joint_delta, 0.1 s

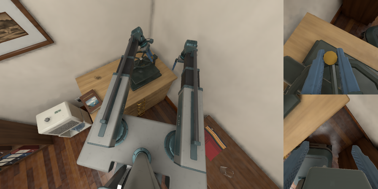R joints 1 103 108 0 -90 -1, 663 -178 928, 0 0 -100, 0 -100 0, 80. L joints 2 114 151 34 -97 80, 692 65 970, -10 -56 -82, -98 18 0, 22. Torso joints 678. Camera 24 13 1607, 43 10 -90, 21 -98 0

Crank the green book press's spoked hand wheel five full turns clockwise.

L527475474502485477495
